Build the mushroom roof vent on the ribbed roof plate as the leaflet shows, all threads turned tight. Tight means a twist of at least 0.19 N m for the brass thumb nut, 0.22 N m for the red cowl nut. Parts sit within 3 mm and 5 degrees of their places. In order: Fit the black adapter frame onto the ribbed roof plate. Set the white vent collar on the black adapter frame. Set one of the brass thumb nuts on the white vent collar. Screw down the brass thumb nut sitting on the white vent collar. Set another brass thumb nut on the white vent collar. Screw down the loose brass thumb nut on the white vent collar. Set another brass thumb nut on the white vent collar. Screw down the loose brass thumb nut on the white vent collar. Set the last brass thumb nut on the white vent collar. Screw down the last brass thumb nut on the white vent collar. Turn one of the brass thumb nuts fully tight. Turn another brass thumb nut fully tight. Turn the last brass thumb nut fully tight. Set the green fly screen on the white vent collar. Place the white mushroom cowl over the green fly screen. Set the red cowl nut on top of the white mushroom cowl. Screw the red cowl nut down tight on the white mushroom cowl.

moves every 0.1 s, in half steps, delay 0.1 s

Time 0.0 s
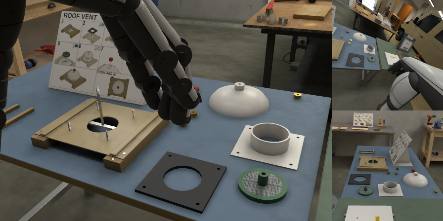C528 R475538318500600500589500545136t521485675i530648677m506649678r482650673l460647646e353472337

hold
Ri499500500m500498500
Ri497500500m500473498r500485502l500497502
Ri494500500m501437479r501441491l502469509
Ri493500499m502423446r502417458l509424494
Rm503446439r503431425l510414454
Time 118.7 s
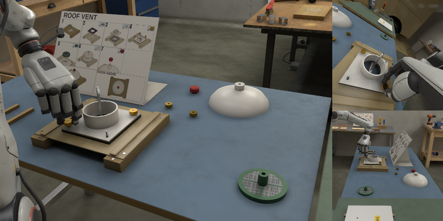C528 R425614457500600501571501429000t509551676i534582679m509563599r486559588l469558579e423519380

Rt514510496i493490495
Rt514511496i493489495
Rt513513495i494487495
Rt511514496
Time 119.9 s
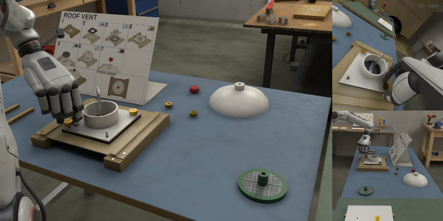C528 R425614457500600501571501429008t508546676i535587678m509563599r486559588l469558579e423520381

Rt503511499i498490498
Rt510513499i494487497
Rt512508500i494490498
Rt511507499i495492497
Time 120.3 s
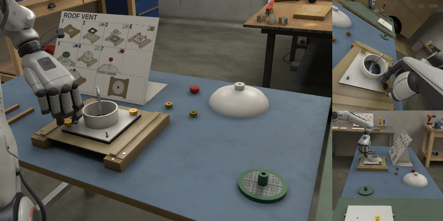C528 R425614457500600501571501429000t506554676i537579678m509563599r486559588l469558579e423519381

Rt512507499i495492497
Rt512508498i494492496
Rt513508497i494491496
Rt513509496i493490495
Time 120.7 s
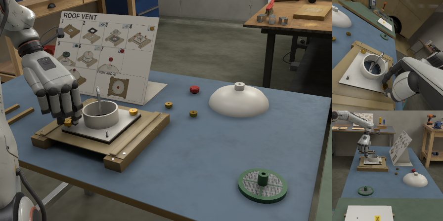C528 R425614457500600501571501429000t510551677i533582678m509563599r486559588l469558579e423519381

Rt514511496i494489496
Rt513512496i494488496
Rt512514496
Rt506500499i497500499
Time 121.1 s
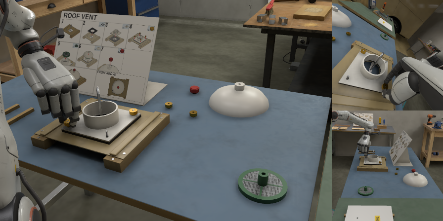C528 R425614457500600501571501429007t519546677i524586679m509563599r486559588l469558579e423519381

Rt503498499i499502499
Rt502496499i499504499
Rt499497500i501503500
Rt491499500i507501500
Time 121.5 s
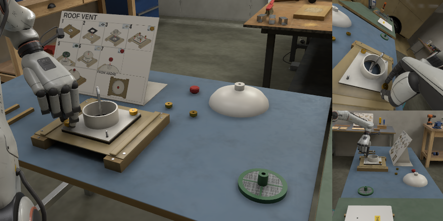C528 R425614457500600501571501429012t523543676i522589678m509563599r486559588l469558579e423520381

Rt485504500i514497500
Rt483509500i516493500
Rt489509500i510491500
Rt499510499i501490499
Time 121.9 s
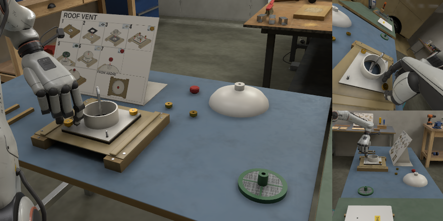C528 R425614457500600501571501429005t506548676i538585678m509563599r486559588l469558579e423520381

Rt508512498i495488497
Rt511513498i494487496
Rt512508499i495491497
Ri495491497
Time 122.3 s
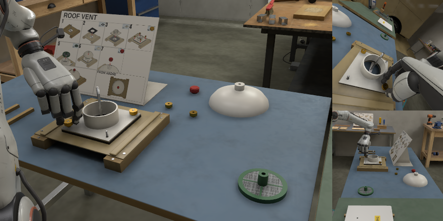C528 R425614457500600501571501429000t506553676i538580678m509563599r486559588l469558579e423520381

Rt512508498i493491496
Rt513508498i493491496
Rt514509497i493490496
Rt513511496i493489495
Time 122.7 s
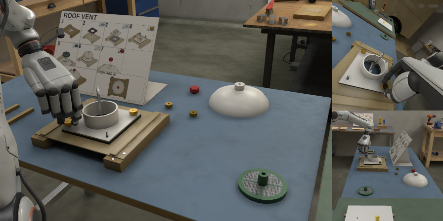C528 R425614457500600501571501429003t512549677i532584679m509563599r486559588l469558579e423519381

Rt512513495i494488495
Rt511514495i496487495
hold
Rt503499500i499501500
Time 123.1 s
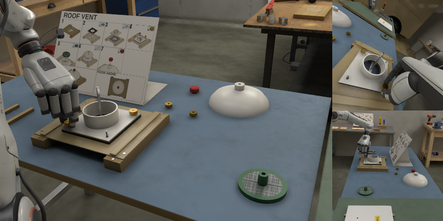C528 R425614457500600501571501429006t522547676i523586678m509563599r486559588l469558579e423520381

Rt501496500i499504500
Rt500495500i499504500
Rt494497500i504502500
Rt487501500i512499500
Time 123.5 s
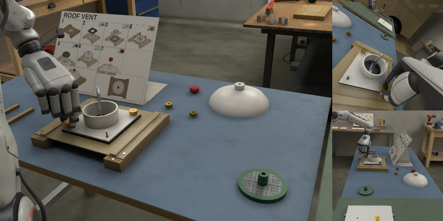C528 R425614457500600501571501429012t523543676i522589678m509563599r486559588l469558579e423520381

Rt483507500i516494500
Rt486509500i513492500
Rt495510499i505491499
Rt505511499i497489498
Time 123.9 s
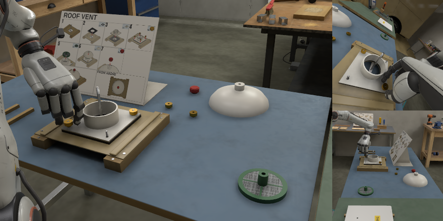C528 R425614457500600501571501429002t504549676i539583678m509563599r486559588l469558579e423520381

Rt510513498i493487496
Rt511508499i494491497
Rt511507499
Rt512507499i495492497
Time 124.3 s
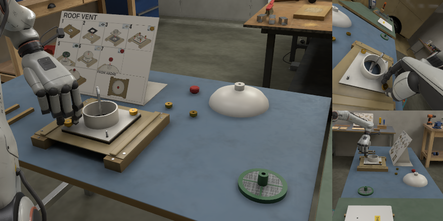C528 R425614457500600501571501429000t507553676i536580678m509563599r486559588l469558579e423519381

Rt513508498i495492496
Rt514508497i494491496
Rt514509496i493490495
Rt514511496i493489496
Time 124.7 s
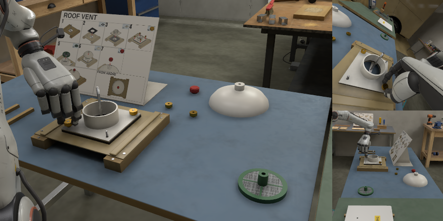C528 R425614457500600501571501429004t513549676i530584679m509563599r486559588l469558579e423519381

Rt513513496i494488496
Rt512514496
Rt505500499i497500499
Rt502497499i499502499
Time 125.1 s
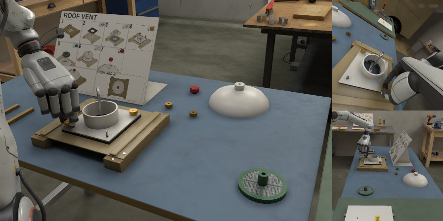C528 R425614457500600501571501429007t523547677i522587679m509563599r486559588l469558579e423519381

Rt500496499i499504499
Rt497497500i502503500
Rt490500500i509500500
Rt484505500i515496500
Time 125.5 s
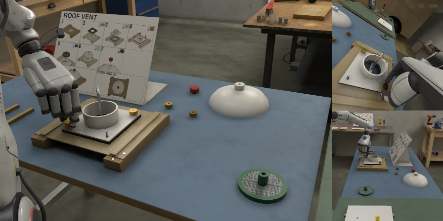C528 R425614457500600501571501429013t521542676i523590678m509563599r486559588l469558579e423520381

Rt484509500i515492500
Rt491509500i508491500
Rt501510499i500490498
Rt509512499i495488497
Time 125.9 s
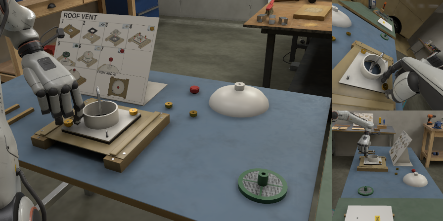C528 R425614457500600501571501429000t504551676i539581678m509563599r486559588l469558579e423520381

Rt511512498i494488496
Rt511507499i495492497
Ri495492497
Rt512507498i494492496
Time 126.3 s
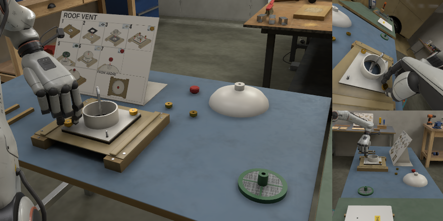C528 R425614457500600501571501429000t508553676i536580678m509563599r486559588l469558579e423519381

Rt513508497i494491496
R501500498t514509497i493491496
Rt513510496i493490496
Rt513512496i494488496
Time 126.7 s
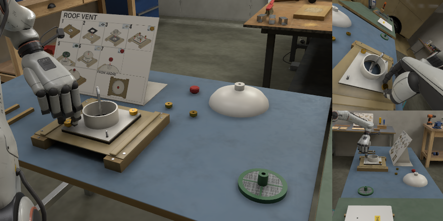C528 R425614457500600501571501429004t514549676i530584678m509563599r486559588l469558579e423519381

Rt512513496i496487496
hold
Rt504498500i498502500
Rt502496499i499504499
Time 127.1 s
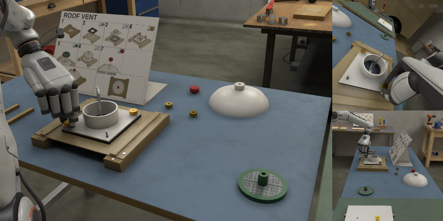C528 R425614457500600501571501429007t522547676i522586679m509563599r486559588l469558579e423520381

Rt499496499i500504499
Rt493498500i506502500
Rt486502500i513498500
Rt483507500i516493500
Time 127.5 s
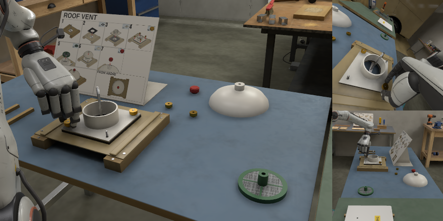C528 R425614457500600501571501429013t518542676i526590678m509563599r486559588l469558579e423520381

Rt488509500i512491500
Rt497510500i503491499
Rt506512499i496489498
Rt510513498i493487496
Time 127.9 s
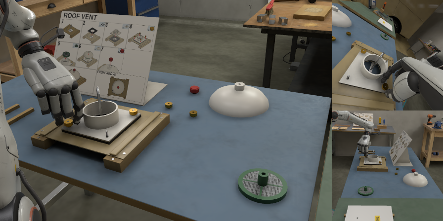C528 R425614457500600501571501429000t505553676i539580678m509563599r486559588l469558579e423520381

Rt511508499i494490497
Rt512508499i495491497
Rt512508498i495491496
Rt513508498i494491496
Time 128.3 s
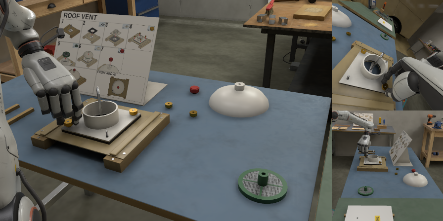C528 R425614457500600501571501429000t508552676i535581679m509563599r486559588l469558579e423520381

Rt514509497i493491496
Rt515510496i493490495
Rt514512495i493488495
Rt512514495i495487495
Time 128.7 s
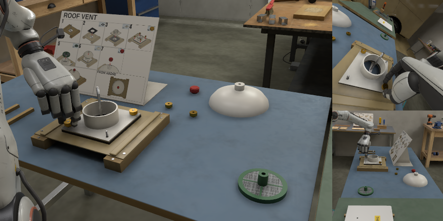C528 R425614457500600501571501429005t517548677i528585679m509563599r486559588l469558579e423520381

hold
Rt502499500i498501500
Rt501496500i499504500
Rt500495500i499504500
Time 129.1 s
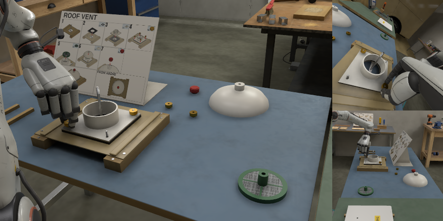C528 R425614457500600501571501429008t523546676i522587678m509563599r486559588l469558579e423520381

Rt496497500i504503500
Rt488501500i510500500
Rt483506500i515495500
Rt485509500i514492500
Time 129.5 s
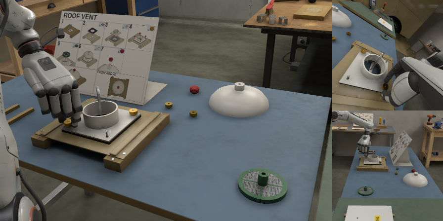C528 R425614457500600501571501429012t515543676i529590678m509563599r486559588l469558579e423520381

Rt493509499i507491499
Rt503511499i499489498
Rt510513498i494487497
Rt512508499i494491497
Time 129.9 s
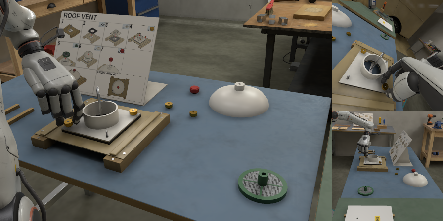C528 R425614457500600501571501429000t506554676i538579678m509563599r486559588l469558579e423520381

hold
Rt512507499i495492497
Rt512508498i494492496
Rt513508497i493491496
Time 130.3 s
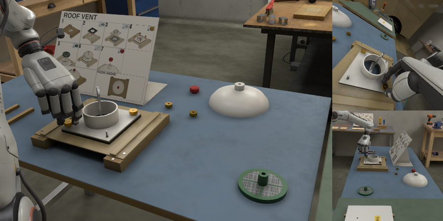C528 R425614457500600501571501429000t509552676i535581678m509563599r486559588l469558579e423520381

Rt514509496i493490495
Rt514511496i494489496
Rt513513496i495488496
Rt512514496i497487496
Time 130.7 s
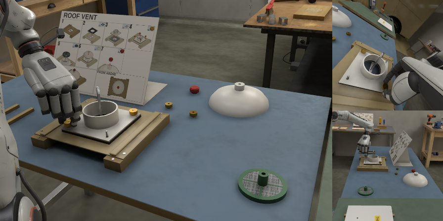C528 R425614457500600501571501429006t516547676i527585678m509563599r486559588l469558579e423520381

Rt506500500i497500500
Rt504498499i498502499
Rt502496499i499504499
Rt499497499i501503499
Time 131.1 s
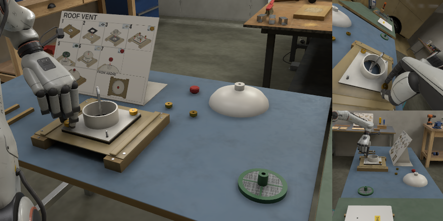C528 R425614457500600501571501429010t523544676i522589678m509563599r486559588l469558579e423520381

Rt491499500i507501500
Rt485504500i514496500
Rt483508500i515492500
Rt489509500i510491500
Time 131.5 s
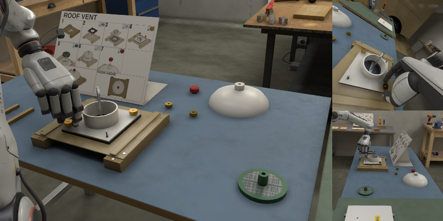C528 R425614457500600501571501429008t508546676i536586678m509563599r486559588l469558579e423520381

Rt499510500i502491499
Rt507512499i495488497
Rt511513498i493487496
Rt512508499i495491497
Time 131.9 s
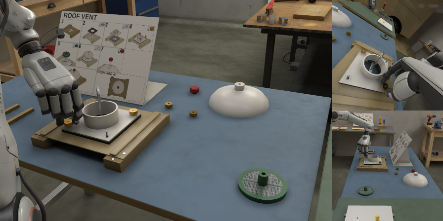C528 R425614457500600501571501429000t506554676i538579678m509563599r486559588l469558579e423520381

Ri495492497
Rt512508498i494491496
Rt512509497i493491496
Rt513510496i494490495
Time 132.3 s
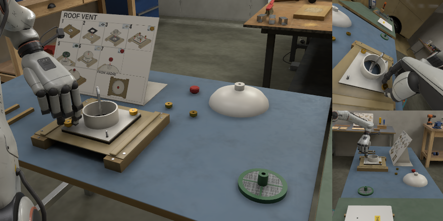C528 R425614457500600501571501429001t510551677i534582679m509563599r486559588l469558579e423519381

Rt513511496i494489496
Rt512512496i494488496
Rt511513496
Rt509514495
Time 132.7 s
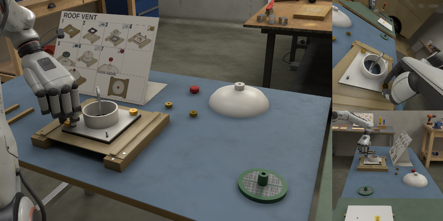C528 R425614457500600501571501429006t519547677i524586679m509563599r486559588l469558579e423520381

Rt503499499i498501499
Rt502496499i499504499
Rt501496500i499504500
Rt495497500i505503500
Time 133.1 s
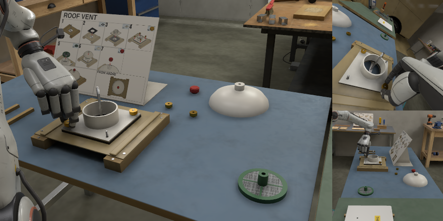C528 R425614457500600501571501429010t523544676i522588678m509563599r486559588l469558579e423520381

Rt487501500i512499500
Rt482506500i515494500
Rt485509500i513492500
Rt495510499i505491499
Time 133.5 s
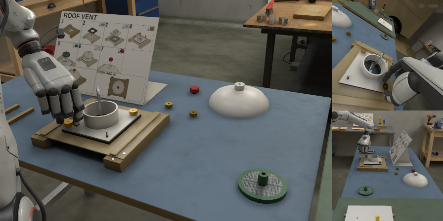C528 R425614457500600501571501429007t507546676i536586678m509563599r486559588l469558579e423520381

Rt505512499i497489498
Rt510513498i493487496
Rt511508500i494491498
Rt511507499i495491497
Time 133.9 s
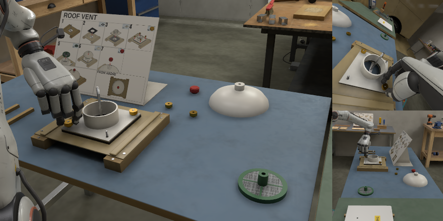C528 R425614457500600501571501429000t506554676i537579678m509563599r486559588l469558579e423520381

Rt512507499i495491497
Rt513507498i495491496
Rt514508497i494491495
Rt515509496i493490495
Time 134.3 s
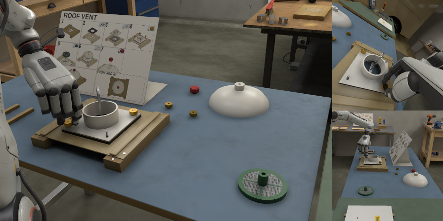C528 R425614457500600501571501429000t509551676i533582679m509563599r486559588l469558579e423519381

Rt515511496i493489495
Rt514513496i494488496
hold
Rt504500500i498500500
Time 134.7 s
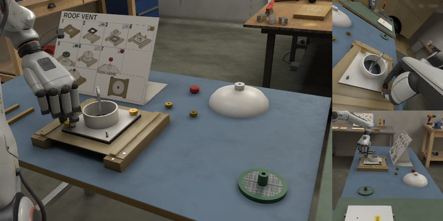C528 R425614457500600501571501429007t521547676i523586678m509563599r486559588l469558579e423520381

Rt501497500i499502500
Rt500495499i499504499
Rt497497499i502503499
Rt490499500i509500500
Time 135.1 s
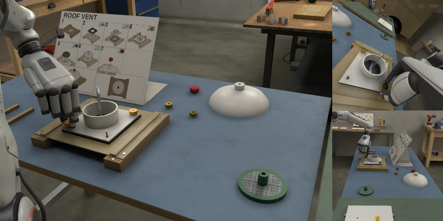C528 R425614457500600501571501429011t523543676i522589678m509563599r486559588l469558579e423520381

Rt484505500i515496500
Rt484508500i515492500
Rt491509500i508492500
Rt501510500i500490499
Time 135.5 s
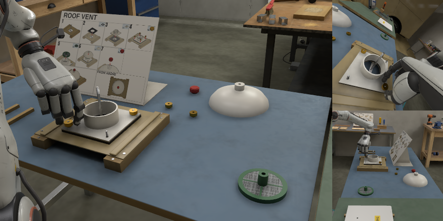C528 R425614457500600501571501429004t505548676i539584678m509563599r486559588l469558579e423520381

Rt508513499i494487497
Rt511512498i494487496
Rt511507499i495492497
Rt512507499i495492497
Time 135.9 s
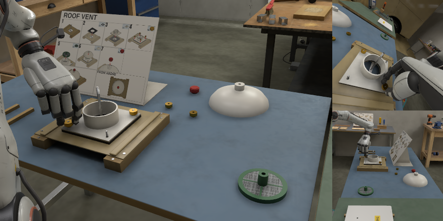C528 R425614457500600501571501429000t507554676i537579678m509563599r486559588l469558579e423520381

Rt512507498i494492496
R501500498t513508497i494491496
Rt513509496i493491495
Rt514510496i493490495
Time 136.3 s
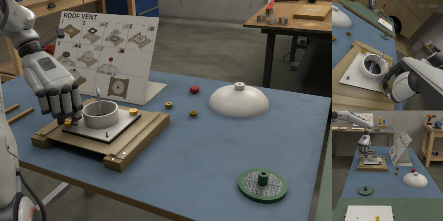C528 R425614457500600501571501429003t512550676i531584678m509563599r486559588l469558579e423520381

Rt514512496i494488496
Ri496487496
Rt510514495
Rt504498499i499501499
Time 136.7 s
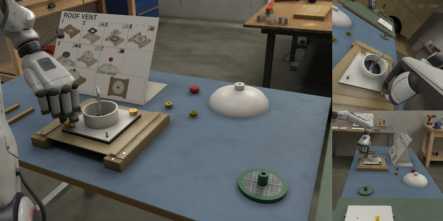C528 R425614457500600501571501429007t521547676i522587678m509563599r486559588l469558579e423520381

Rt502496500i499504500
Rt499496500i500504500
Rt493498500i506502500
Rt486503500i513497500
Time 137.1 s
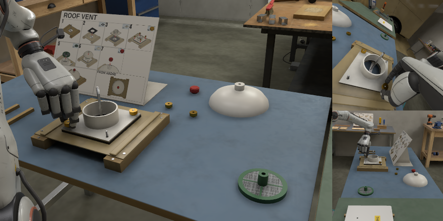C528 R425614457500600501571501429013t522543676i522590678m509563599r486559588l469558579e423520381

Rt483507500i516493500
Rt487509500i511491500
Rt497510500i503491499
Rt506512499i496489497
